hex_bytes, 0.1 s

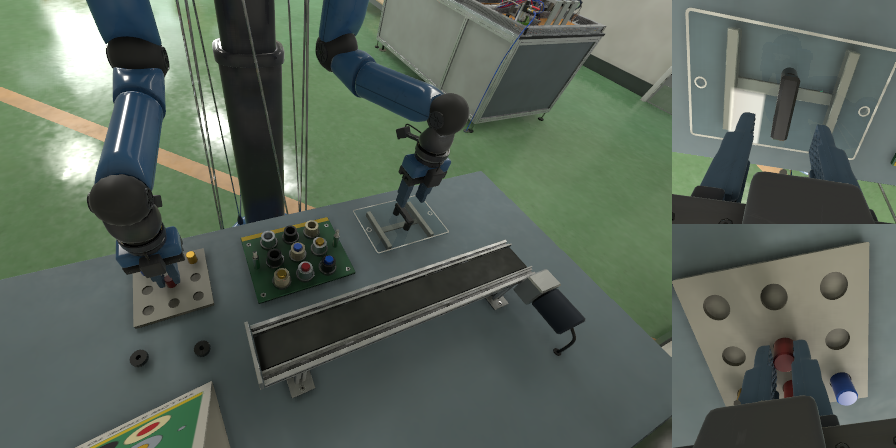R -275 577 311, 0 100 0, -92 0 -39, 17. L 244 503 523, 0 100 1, -92 1 -39, 46. Base. Camera 614, 9 76 64, 99 -12 0

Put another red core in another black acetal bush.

8037FB79B800800800FFF80080080080080080081A800800800
